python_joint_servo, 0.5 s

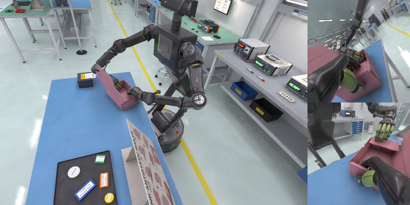R joints 61 27 -78 58 113 -95 -70, 408 -152 34, -51 -14 -85, -29 96 2, 6, tips 14 47 123, 20 69 125, 4 67 124, -12 64 121, -29 66 109. L joints 31 52 -54 107 111 -42 -67, 385 81 78, 6 -47 -88, -10 88 -47, 49, tips 15 -15 124, 21 -79 125, 4 -79 126, -12 -79 121, -28 -81 109. Torso joints 449. Base. Camera 809 883 855, -44 -59 -67, -84 54 8
right.servo_j([1.069, 0.478, -1.358, 1.007, 1.979, -1.664, -1.223])
right.gripper.move(0.006)
right.move_thumb(0.014, 0.047, 0.123)
right.move_index(0.020, 0.069, 0.125)
right.move_middle(0.004, 0.067, 0.124)
right.move_ring(-0.012, 0.064, 0.121)
right.move_little(-0.029, 0.066, 0.109)
left.servo_j([0.545, 0.899, -0.934, 1.860, 1.942, -0.741, -1.173])
left.gripper.move(0.049)
left.move_thumb(0.015, -0.015, 0.124)
left.move_index(0.021, -0.079, 0.125)
left.move_middle(0.004, -0.079, 0.126)
left.move_ring(-0.012, -0.079, 0.121)
left.move_little(-0.028, -0.081, 0.109)
torso.move(0.449)
base.move(0.000, 0.000, 0.000)

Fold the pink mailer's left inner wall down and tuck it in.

right.servo_j([1.055, 0.459, -1.368, 0.955, 1.989, -1.691, -1.222])
right.gripper.move(0.000)
right.move_thumb(0.017, 0.055, 0.120)
right.move_index(0.021, 0.065, 0.124)
right.move_little(-0.028, 0.066, 0.109)
left.servo_j([0.788, 0.828, -1.155, 1.917, 1.452, -0.872, -0.634])
left.gripper.move(0.048)
left.move_thumb(0.015, -0.016, 0.124)
left.move_middle(0.003, -0.078, 0.126)
